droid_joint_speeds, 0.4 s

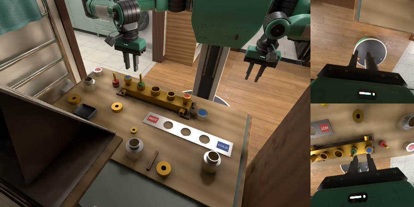R joints 80 67 -70 119 91 -101 61, 490 -338 146, 1 0 -100, -17 -99 0, 28. L joints 99 43 -96 136 -85 86 -97, 380 141 118, 0 0 -100, -16 -99 0, 26. Torso joints 548. Camera 1076 -76 560, -69 -19 -70, -28 96 1

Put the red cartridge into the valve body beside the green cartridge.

[-0.17, 0.42, -0.03, -0.07, -0.07, 0.21, -0.49, 0.75, 0.00, 0.00, 0.00, 0.00, 0.00, 0.00, -0.01, 0.76, 0.000]
